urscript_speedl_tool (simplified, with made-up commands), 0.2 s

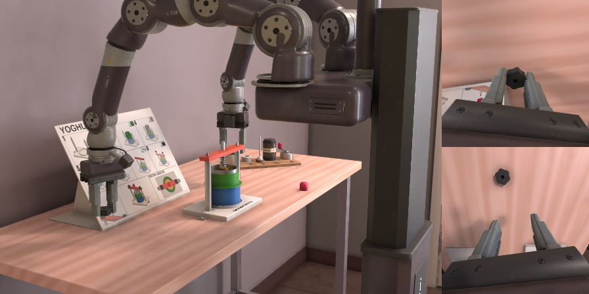R 38 388 1891, 0 100 -1, 95 -1 -32, 53. L -287 429 1372, -1 100 0, -76 0 -65, 33. Base. Camera 506, 0 20 98, 100 0 0

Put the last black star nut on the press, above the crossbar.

right: speedl(in_tool([0.176, -0.034, 0.127, 0.04, 0.02, -0.07]), a=5)
right: rq_move(110)
left: speedl(in_tool([0.039, -0.029, 0.008, 0.03, 0.03, -0.38]), a=5)
left: rq_move(255)
set_base([0.000, 0.000, 0.00])
